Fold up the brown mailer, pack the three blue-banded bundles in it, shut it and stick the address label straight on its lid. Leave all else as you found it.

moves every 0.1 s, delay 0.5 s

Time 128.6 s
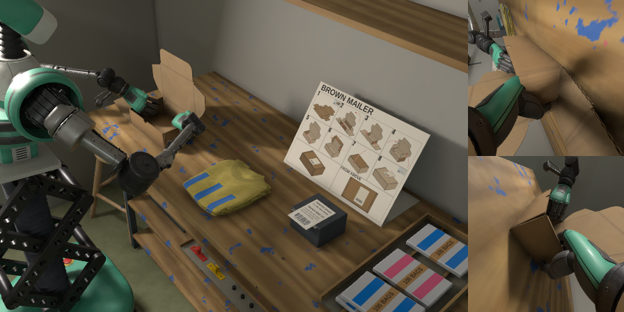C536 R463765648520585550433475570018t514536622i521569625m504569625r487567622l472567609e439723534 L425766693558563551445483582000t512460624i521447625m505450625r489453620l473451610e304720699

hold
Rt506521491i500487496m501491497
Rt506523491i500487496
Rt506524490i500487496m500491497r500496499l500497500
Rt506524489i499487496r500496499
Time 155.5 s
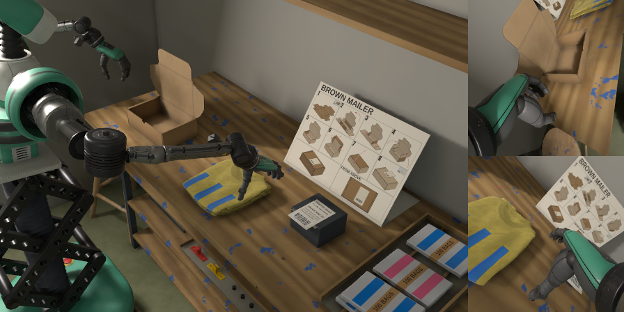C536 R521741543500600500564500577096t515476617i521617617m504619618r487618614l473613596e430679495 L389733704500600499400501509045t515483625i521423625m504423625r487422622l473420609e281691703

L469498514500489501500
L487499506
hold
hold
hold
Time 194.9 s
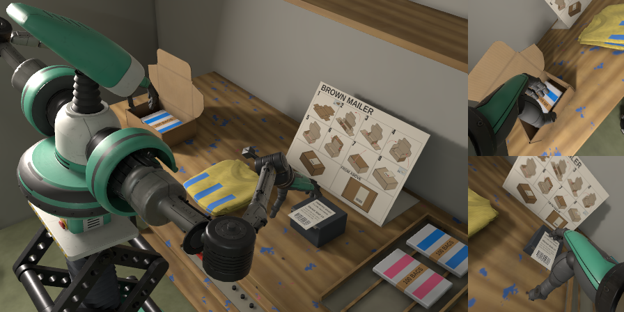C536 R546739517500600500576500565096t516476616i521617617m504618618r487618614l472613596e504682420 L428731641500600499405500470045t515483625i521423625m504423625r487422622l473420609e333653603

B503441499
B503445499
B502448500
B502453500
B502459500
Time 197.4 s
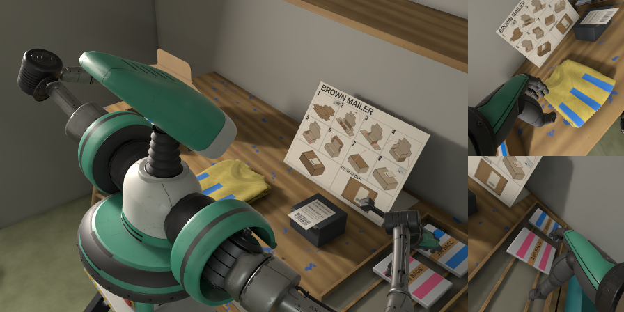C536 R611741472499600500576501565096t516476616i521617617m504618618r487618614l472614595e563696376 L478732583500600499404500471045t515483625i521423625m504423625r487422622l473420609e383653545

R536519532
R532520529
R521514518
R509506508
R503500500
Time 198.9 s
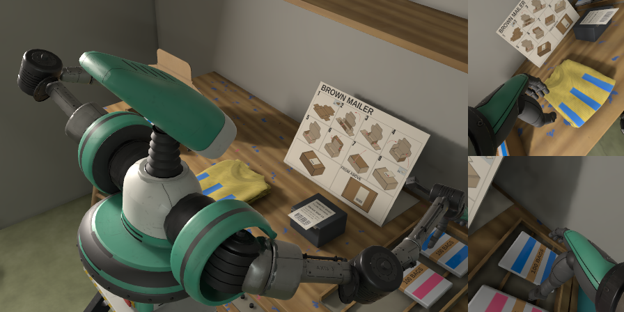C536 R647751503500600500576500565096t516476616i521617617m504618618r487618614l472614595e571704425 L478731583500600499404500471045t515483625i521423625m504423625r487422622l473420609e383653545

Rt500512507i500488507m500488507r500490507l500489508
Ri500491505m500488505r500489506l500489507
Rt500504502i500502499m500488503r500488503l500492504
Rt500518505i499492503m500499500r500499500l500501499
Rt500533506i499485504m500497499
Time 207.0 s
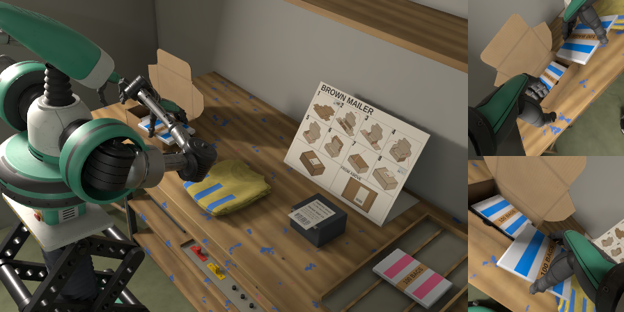C536 R446741623500600500569500572096t516485622i521610622m504609624r487609620l472603603e476712537 L396732654500600499406500465045t515483625i521423625m504423625r487422622l473420609e304653611

B494548505
B495546504
B495543504
B495541503
B495537504
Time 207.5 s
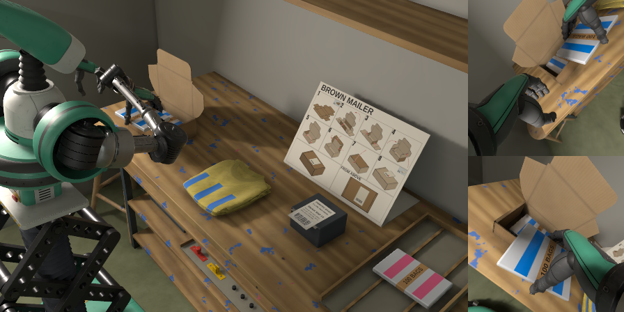C536 R423741643500600500568500573096t515484622i521610622m504609624r487608621l472603603e455712558 L373731673500600499407500463045t515483625i521423625m504423625r487422622l473420609e282653628

B496534503
B496530503
B497527502
B497523502
B498519502
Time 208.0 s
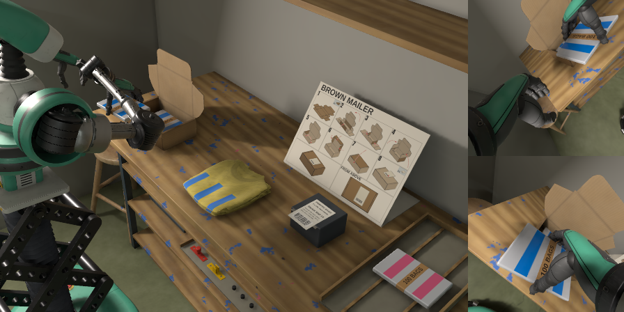C536 R405741659500600500567500574096t515484622i521610622m504609624r487608621l472603603e437712574 L354732688500600499408500462045t515483625i521423625m504423625r487422622l473420609e263653642

Rt498536505 B498515502
B499511501
B499507500
hold
hold
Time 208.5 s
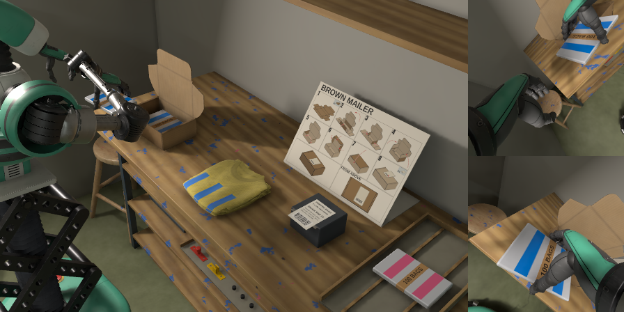C536 R392741669500600500566500575096t515484622i521610622m504609624r487608621l472603603e426712584 L341732698500600499408500461045t515483625i521423625m504423625r487422622l473420609e251653651

hold
hold
hold
R503499499
R521499495500501500500
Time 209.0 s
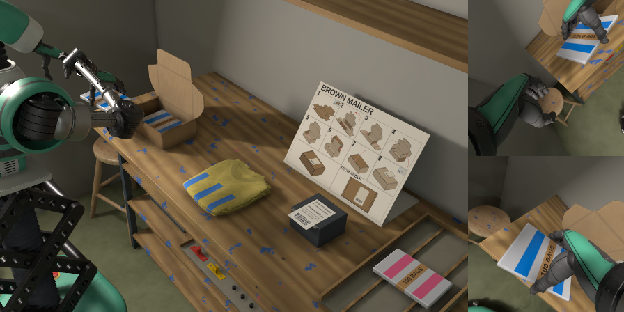C536 R388741673500600500566500575096t515484621i521610622m504609624r487608621l472603603e422712588 L337732701500600499408500461045t515483625i521423625m504423625r487422622l473420609e247653654

R541499490500503500500
R554500487500504500500
R556500486500504500500
R555499486500504500500e525497471
R554499487500504500500e523495472
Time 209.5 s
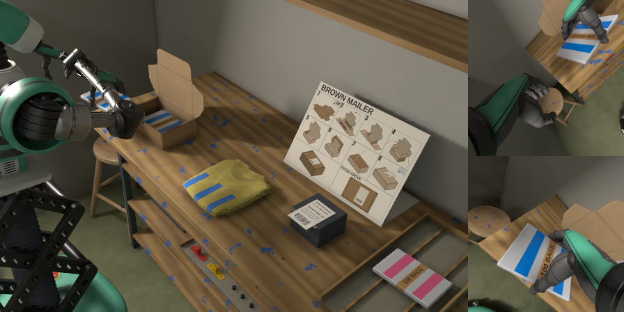C536 R388741672500600500566500575096t515484621i521610622m504609624r487608621l472603603e422712588 L337732701500600499408500461045t515483625i521423625m504423625r487422622l473420609e247653654

R554499487500503500500e520495473
R551499488500503500500e516496475
R533499491
R513499496
hold
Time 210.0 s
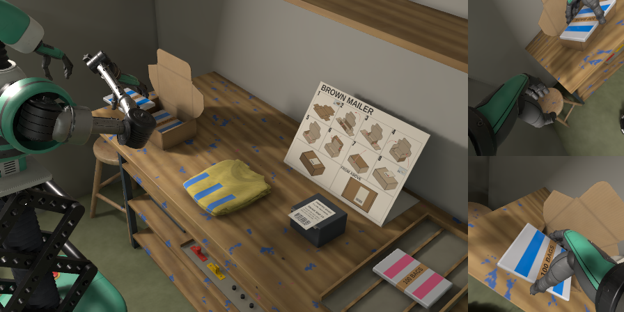C536 R412741666500600500570500571096t515484621i521610622m504609624r487608621l472603603e433713575 L337731701500600499408500461045t515483625i521423625m504423625r487422622l473420609e247653654

R499499501
hold
R502499501504501495500
R506500503511501488500
R509503505515501484500t500535505i500477505m500491501
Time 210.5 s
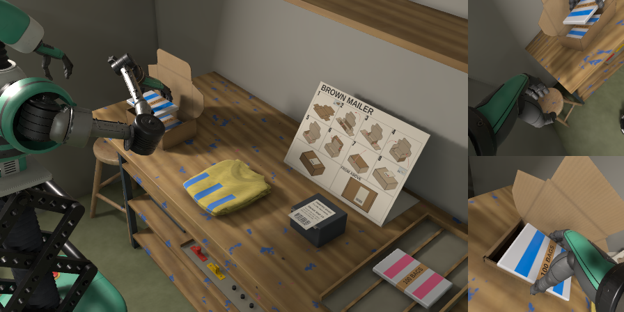C536 R432741661500600500573500568096t514484621i521610622m504609624r487608621l472603603e440711565 L337731701500600499408500461045t515483625i521423625m504423625r487422622l473420609e247653654

R512508508515501483500
R510514509512501487500
R507523507507500493500
R504527503501500500500e497507497
R501528500495500506500e498503502
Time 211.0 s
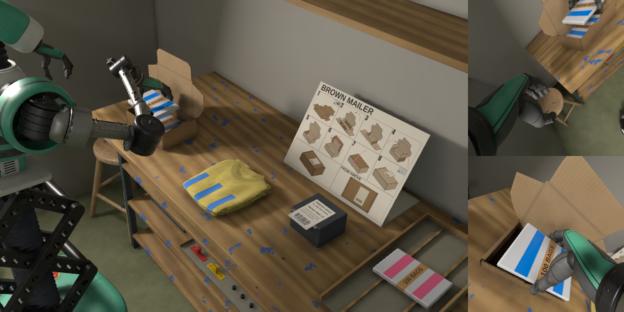C536 R433741662507600506573490567096t514484621i521609622m504609624r487608621l472603603e440712564 L337731701500600499408500461045t515483625i521423625m504423625r487422622l473420609e247653654

R500524500492500509500
R499522500492500508500
R500517500494500506500t500518504i500489503m500496500r500497501
R500510500496500504500t500501500i500500501m500501500r500501500
R501504500t500499499i500501499m500501499r500501499l500501499
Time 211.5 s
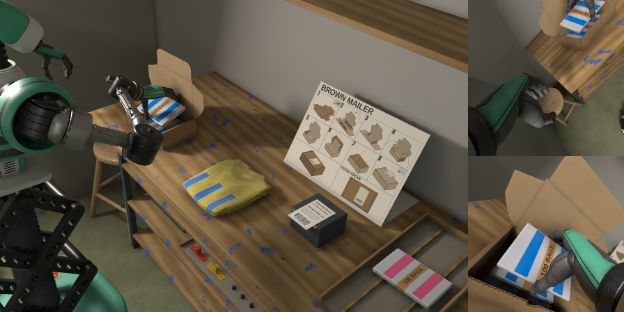C536 R438749666524595522570468564096t514484621i521609622m504608624r487608621l472603603e439717560 L337731701500600499408500461045t515483625i521423625m504423625r487422622l473420609e247653654

Rt499498498i500500499m500501499r500501499l500502499
Rt499498499i500501499m500501499r500501499
Ri500504497m500502499
Ri500503498m500503499
Ri500503498
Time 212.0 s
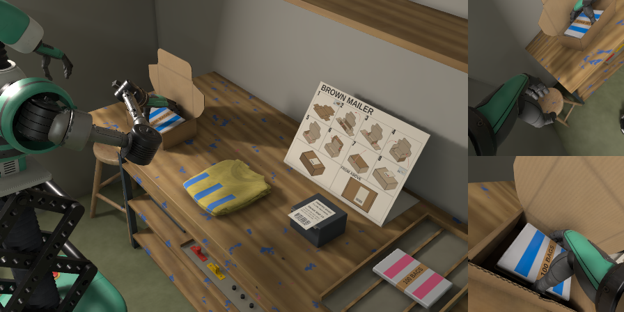C536 R438760666513599511573483566096t515484621i521611621m504609623r487609621l472603603e438718562 L337731701500600499408500461045t515483625i521423625m504423625r487422622l473420609e247653653

hold
Rm500504499
hold
R500498500m500504499 L504498500t500496500i500502500m500503500r500503500l500503500
R499492499504500496500t500500499m500504499 L523490497502499497500t500494500i500505500m500505500r500505500l500505500
R498484499507500493500m500504499 L544480495503498494500t500494500m500505500r500505500l500505500
R499472498507500492500t500499499 L557474493504498492500t500496500i500505500m500505500r500505500l500505500
R500462497505500495500t501498499i500496501m500499501r501498501l500499501e507489498 L558474493504498492500t500497499i500501500m500501500
R501464491500500500500i500490502m500491504r501493502l500495503e510486495 L550478493504498492500t500491498i500504499m500502499
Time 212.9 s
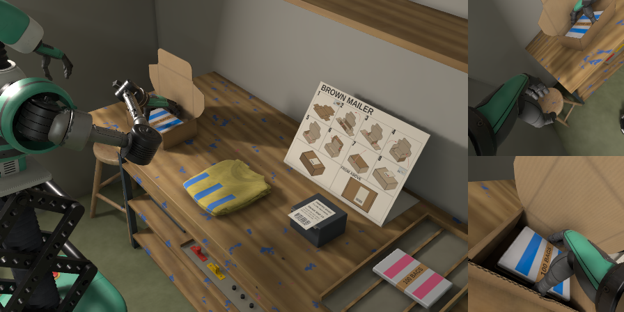C536 R438760666512599511573484566096t514481620i521608623m504610623r487611619l472605602e438718562 L337731701500600499408500461045t515483625i521423625m504423625r487422622l473420609e247653654

R502473483496500504500i500487501m500487503r500489502l500492504 L542481495503498493500t500498500i500501500m500501500
R503481478494500506500t500499500m500487502r500490501l500493504 L538483495503498494500t500494499i500503500m500503500
R507484478493500507500i500495498m500489500r500489500 L536483497503498495500t499504501i500499501m500500501
R511489479492500508500i500493499m500488500r500487500 L535484497503498495500e536584523
R514491480492500508500i500488500m500488500r500487500l500496502 L535484496503498495500i500499500
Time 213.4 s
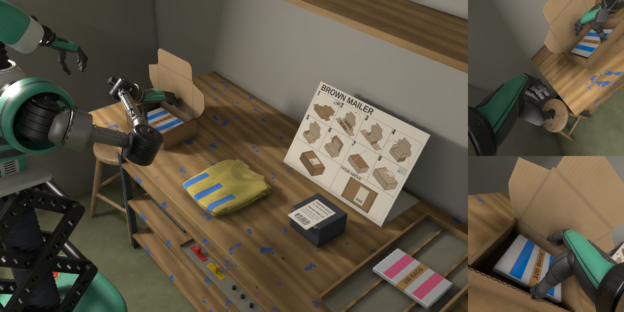C536 R438750666521596519571472564096t514481619i521606624m504613622r487610620l472605602e439717561 L358723699509600504409510459032t516476624i521429625m504430625r487429622l473427609e252658664

R517490477493499508500i500487500m500488500r500487500l500491503 L539483494503499495500t500502500
R525488470493497508500i500488500m500488500r500488500l500490503 L548480492504499494500
R535485463494495506500i500489500m500488500r500488500l500489501 L555476491504498493500
R542483459497492503500i500495500m500488500r500490500l500488500e512483453 L558476488504496493500
R545483457499491501500i500496500m500495500r500495500l500489500e509481448 L555478485503493495500
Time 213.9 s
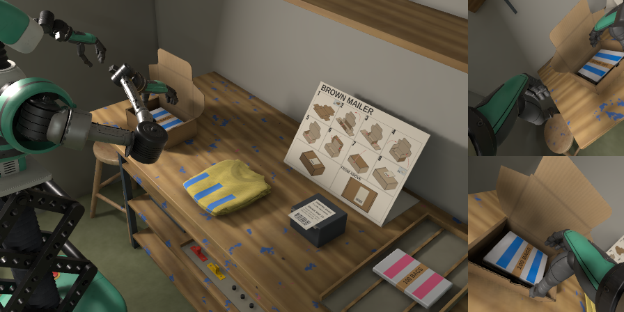C536 R440740656512599510573485566096t515480619i521590625m504594625r488593621l472597606e444712555 L377714697519598509412520456028t515474624i521431626m504431626r487430622l473428609e264691677

R547482457500490500500m500495500r500497500l500496500 L551480481502491497500
R540484464500492500500t500511503i500495499m500499499l500495500 L549480479501490499500
R523491479500495500500t500502501i500499500m500499500l500499500 L548483478501489500500
R507497493t500505503m500499500l500497500 L548484479501489500500
Rt500507503 L548485482500489500500
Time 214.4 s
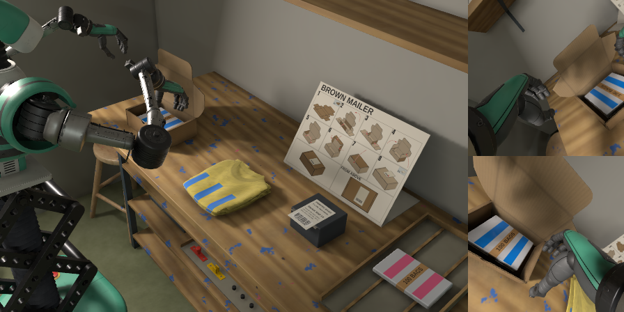C536 R453734640501600500570499572077t515481619i521572625m504575625r488573621l473581609e449706540 L401704694528595515417532454030t515476624i521431625m504430626r487430622l473428609e294708684

Rt500511503 L549489488500491499500
Rt500510501 L550496498
Rt500509500 L544502506
Rt500511500 L525503507
Rt500513500 L508502504
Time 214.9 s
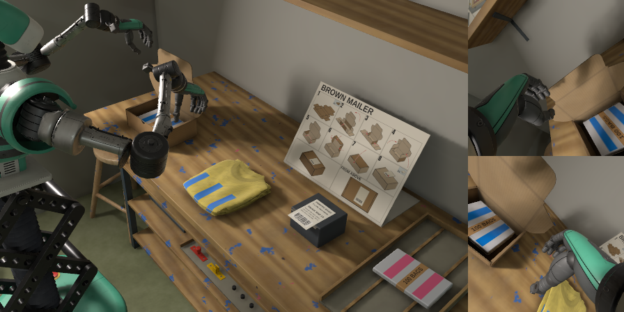C536 R468728625500600500561500579070t515485621i521569625m504571625r488570621l473574609e450700524 L426695684526594521427534441030t515476624i521430625m504430626r487430622l473428609e328705682

Rt500514500
Rt500514500
Rt500514500
Rt501514498i500493498m500496499
Rt500501500i501500500m499500500
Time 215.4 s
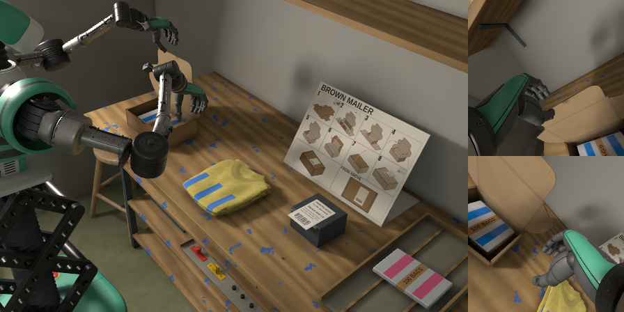C536 R468728625500600500561500579053t515501624i521569625m504570625r488570621l473573609e450700524 L448692683524594523432534435030t515476624i521430625m504430626r487430622l473428609e347698673

R500500500t499500500i500501500
Rt500510498i500497500m500499500
Rt500500501i500502501m500501501
Rt500503500i500499500m500499500
Rt500495501i500504500m500501500
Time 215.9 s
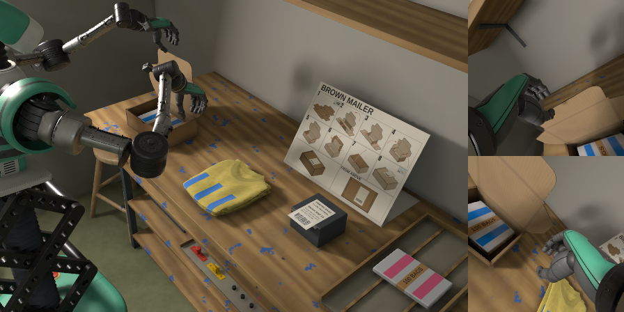C536 R468728626500600500561500579030t515523624i521568625m504569625r488570621l473573609e450700524 L447693683525594523432534435030t515476624i521430625m504430626r487430622l473428609e347699674

Ri500502500 L500500500
L499508500e497501502
L498518499500500501500
L497525499
L498525498t500499500i500501500m500503499r500502500l500502500
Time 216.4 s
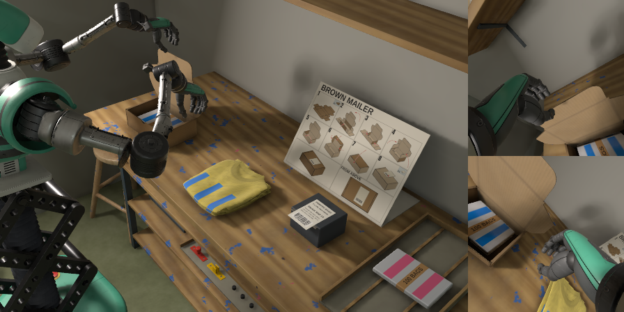C536 R468728626500600500561500579026t515526624i521567625m504569625r488570621l473573609e450700524 L447693683525594523432534435030t515476624i521430625m504430626r487430622l473428609e347699674

L498518499t500496500i500504500m500506499r500505500l500505500
L499508499i500504500r500505500l500505500
Lt500496500i500505500m500505500r500505500l500505500
Lt500496500i500505500m500504500r500505500l500505500
Lt500496500i500505500m500504500r500505500l500505500
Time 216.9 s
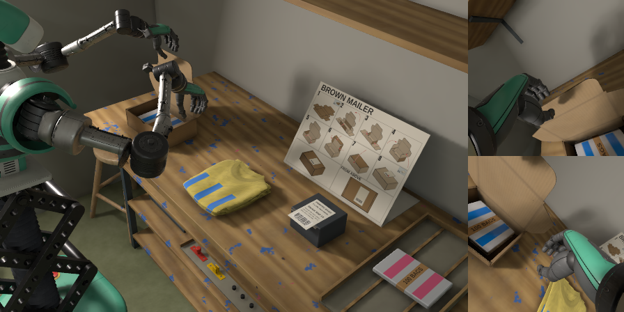C536 R468728626500600500561500579030t515524624i521570625m504569625r488570621l473573609e450700524 L447700683524594523432534435030t515476624i521430625m504430626r487430622l473428609e345701674

Lt500496500i500505500m500505500r500505500l500505500
Lt500496500i500505500r500505500l500505500
Lt500496500i500505500m500504500r500506500l500505500
Lt500496500i500505500m500505500r500506500l499500500
L500500500t500496500i500505500r500506500l500498500
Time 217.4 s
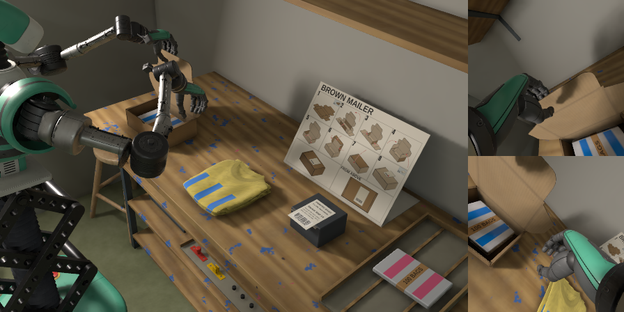C536 R468728626500600500561500579030t515524624i521570625m504569625r488570621l473573609e450700524 L446703683524594523432534435017t515470624i521437625m504438625r487437622l473436609e343704674

Lt500496500i500505500m500505500l500498500
Lt500497499i500502499m499500500r500502499l500501500
Lt502484494i499507496m500503498r501504498l500501500
Lt503472487i498513493m500506496r501506498l500502500
Lt504468483i498516492m501508495r501506497
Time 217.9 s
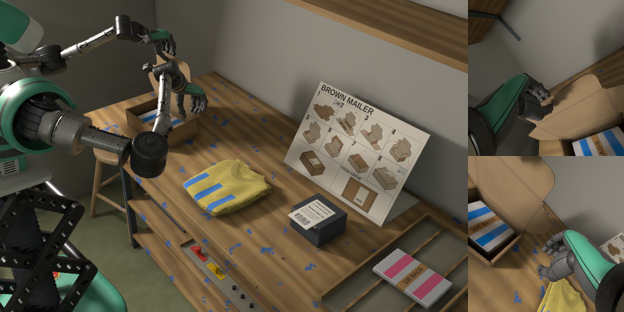C536 R468728626500600500561500579030t515524624i521570625m504569625r488570621l473573609e450700524 L446703683524594523431534435004t515464624i521445626m504445625r487446622l472441609e343704674

Lt504470484l500502500
Lt504470485m501509496r501507497
Lm500508496r501506497l500502500
Lt502469484
hold
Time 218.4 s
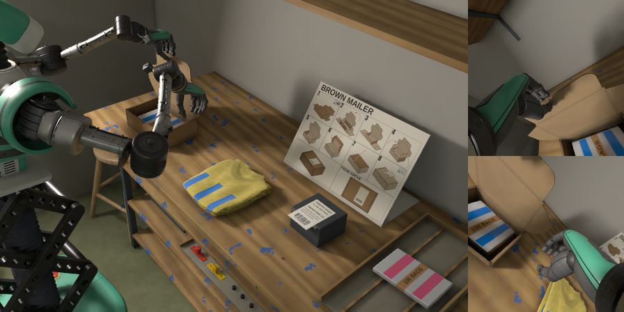C536 R468728626500600500561500579030t515524624i521570625m504569625r488570621l473573609e450700524 L447704683524594523431534436000t515461623i520448624m504447625r487447622l472441609e343704674

Li492515493l501502499
hold
hold
L499500499501500499500
L494502495506500494500
L487504489512500487500
